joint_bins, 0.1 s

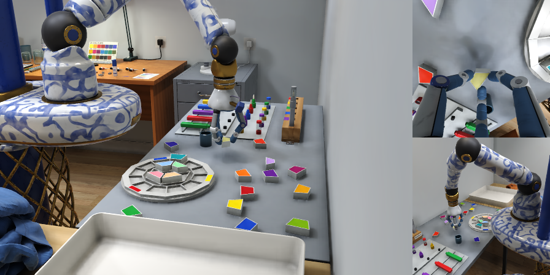R joints -56 55 -49 114 64 44 136, 460 120 835, 0 0 -100, -99 -17 0, 29, tips 0 -24 147, 18 12 146, -18 12 146. Torso joints 576. Base. Camera 695 -977 1253, -24 91 -35, 97 25 -1

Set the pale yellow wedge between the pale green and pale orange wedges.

132 121 129 132 120 126 97 25 128 128 128 128 128 128 129 128 128 127 128 128 128
